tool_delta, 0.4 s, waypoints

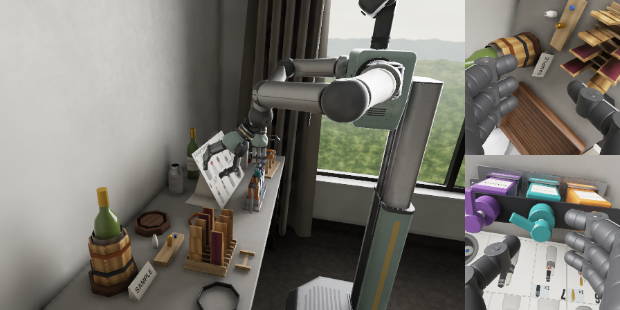R 142 549 1355, -1 100 0, -4 0 -100, 43, tips 0 -31 145, 23 30 147, 0 30 147, -23 29 146. L -47 401 915, -61 79 -3, 78 61 11, 48, tips 0 34 145, 23 -32 147, 0 -32 147, -23 -32 147. Base. Camera 1533, 1 36 93, 100 -3 0

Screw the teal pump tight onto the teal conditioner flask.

R500499500500500395499t500499499i500500500m500500500r500500500 L500500500500500500499t500500500m500500500r500500500 B500500500
